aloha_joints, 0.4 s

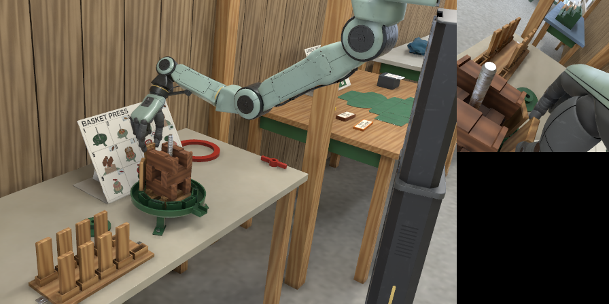R joints 14 46 55 38 -101 -79, 716 -33 223, -8 3 -100, 28 96 0, 20, tips 20 30 148, 20 84 150, 8 53 77, -13 51 68. Torso joints 748. Base. Camera -31 1373 930, 29 -86 -41, -93 -35 8
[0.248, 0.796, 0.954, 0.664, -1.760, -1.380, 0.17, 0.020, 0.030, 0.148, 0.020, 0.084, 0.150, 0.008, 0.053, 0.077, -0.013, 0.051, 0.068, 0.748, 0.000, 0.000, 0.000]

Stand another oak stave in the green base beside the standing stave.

[0.252, 0.784, 0.942, 0.671, -1.736, -1.401, 0.04, 0.021, 0.041, 0.146, 0.022, 0.073, 0.148, 0.008, 0.053, 0.076, -0.013, 0.051, 0.068, 0.748, 0.000, 0.000, -0.001]
